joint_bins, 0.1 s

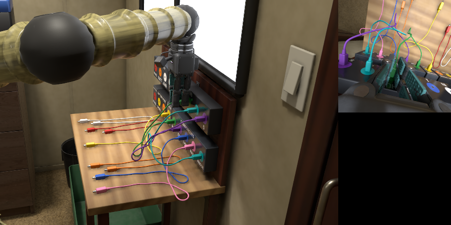R joints 140 69 42 104 -75 -86 49, 667 -513 963, 0 -1 -100, 38 93 -1, 12. Torso joints 523. Camera -17 -1250 1366, 60 69 -41, 76 -64 4

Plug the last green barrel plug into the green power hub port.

127 127 128 126 129 129 127 0 128
